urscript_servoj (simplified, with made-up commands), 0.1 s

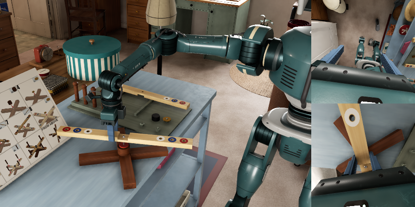R joints 95 67 -107 68 -83 79 -116, 486 -521 948, 0 0 -100, -90 -44 0, 35. L joints 152 41 -110 110 140 -98 64, 316 157 1264, 0 0 -100, 0 -100 0, 110. Torso joints 428. Base. Camera 1158 112 1604, -72 -49 -50, -57 82 2
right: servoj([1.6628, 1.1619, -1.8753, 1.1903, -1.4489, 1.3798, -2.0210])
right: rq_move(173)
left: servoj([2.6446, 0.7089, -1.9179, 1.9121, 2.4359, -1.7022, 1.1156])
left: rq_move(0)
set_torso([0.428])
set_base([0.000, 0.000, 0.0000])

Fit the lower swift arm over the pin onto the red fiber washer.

right: servoj([1.6672, 1.1662, -1.8728, 1.1980, -1.4511, 1.3861, -2.0173])
right: rq_move(255)
left: servoj([2.6454, 0.7099, -1.9177, 1.9123, 2.4362, -1.7029, 1.1155])
set_base([0.000, 0.000, -0.0001])
